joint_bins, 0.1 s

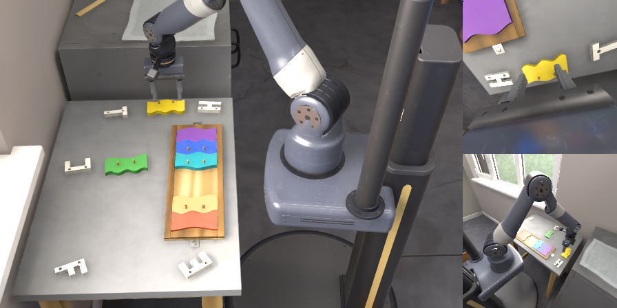R joints 28 44 86 0 50 52, 472 -220 912, 0 1 -100, 99 16 0, 59. Torso joints 537. Base. Camera 174 1019 1921, 7 -71 -70, -100 -9 0

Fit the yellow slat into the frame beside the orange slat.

130 131 123 128 130 126 138 128 128 128 128
